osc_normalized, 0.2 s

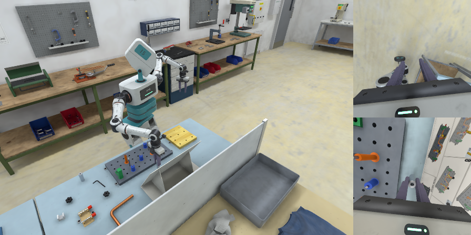R 554 -411 70, 0 0 -100, 97 -23 1, 23. L 202 470 183, 0 0 -100, 98 17 0, 50. Base. Camera 1253 -1160 1147, -47 68 -56, 83 56 -2

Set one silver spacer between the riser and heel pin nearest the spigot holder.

[-0.185, 0.105, 0.235, -0.001, -0.006, 0.331, 1.00, 0.000, 0.000, 0.000, 0.000, 0.000, 0.000, 0.22, 0.000, 0.000, 0.000]
